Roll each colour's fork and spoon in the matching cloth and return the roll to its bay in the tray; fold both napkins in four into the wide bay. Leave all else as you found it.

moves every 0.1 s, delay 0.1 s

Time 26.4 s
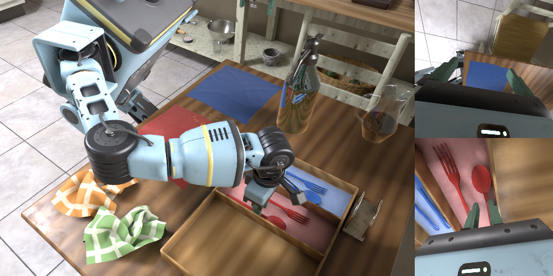C545 R534669355500600500440500420021e457609349 L545620537500600500579500438110e522597603

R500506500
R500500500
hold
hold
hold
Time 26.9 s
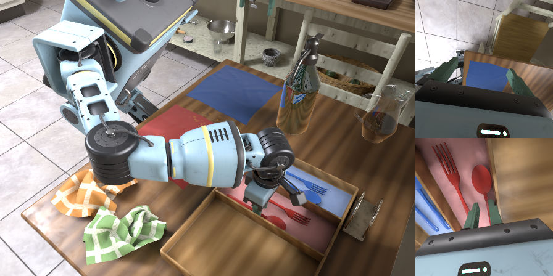C545 R534669355500600500440500420021e457610349 L545620536500600500579500438110e522597603

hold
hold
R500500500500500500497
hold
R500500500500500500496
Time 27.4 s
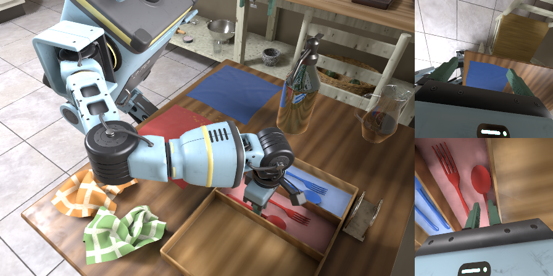C545 R534669355500600500440500420018e457610349 L545620537500600500579500438110e522597603

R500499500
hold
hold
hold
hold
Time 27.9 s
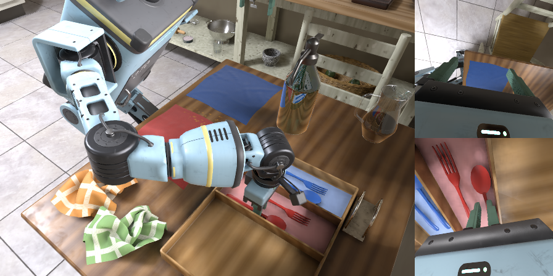C545 R533669355500600500440500420014e457610349 L545620537500600500579500438110e522597603

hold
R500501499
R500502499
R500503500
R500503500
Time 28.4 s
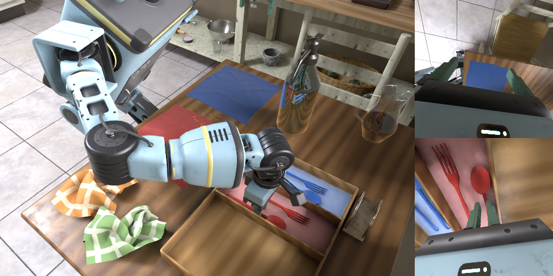C545 R534669355500600500440500420014e457610349 L545620537500600500579500438110e522597603

R500500500
hold
hold
hold
hold
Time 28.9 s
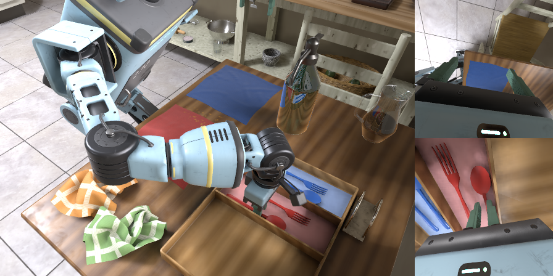C545 R534669355500600500440500420014e457610349 L545620537500600500579500438110e522597603

hold
R500500500500500500496
hold
R500499501
R500499501501500500497
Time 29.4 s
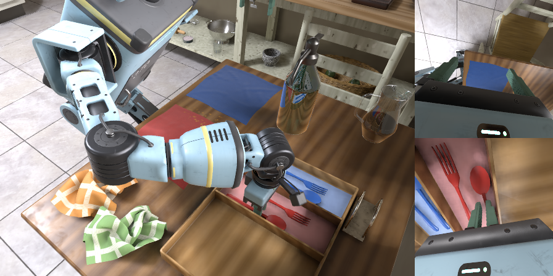C545 R533669355500600500440500420010e457610349 L545620537500600500579500438110e522597603

hold
R500501499500500500497
hold
R500500500
hold
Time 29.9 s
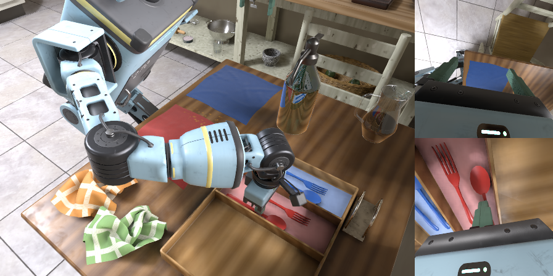C545 R534669355500600500440500420000e457610349 L545620537500600500579500438110e522597603

hold
hold
hold
hold
hold
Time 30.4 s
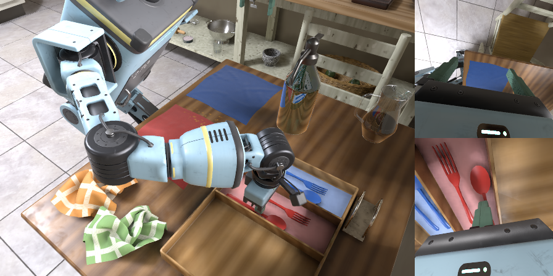C545 R534669355500600500440500420000e457610349 L545620537500600500579500438110e522597603

hold
hold
R500499499500500500522
R500499497
hold
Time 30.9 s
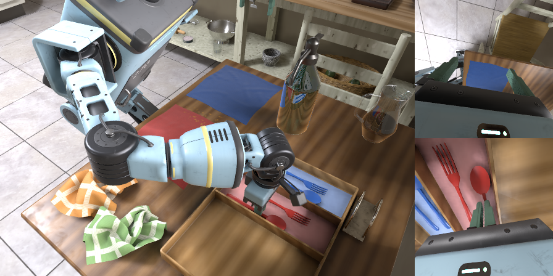C545 R534669355500600500440500420012e457610349 L545620537500600500579500438110e522597603

hold
hold
hold
hold
hold
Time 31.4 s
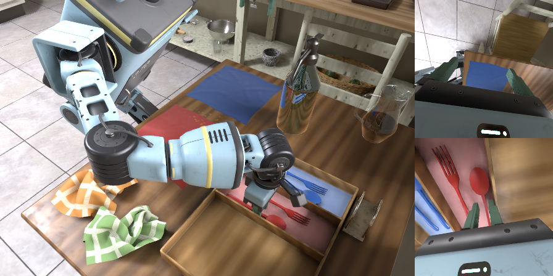C545 R534669354500600500440500420022e457610349 L545620537500600500579500438110e522597603

hold
hold
R500501500
R500502500
R500502500
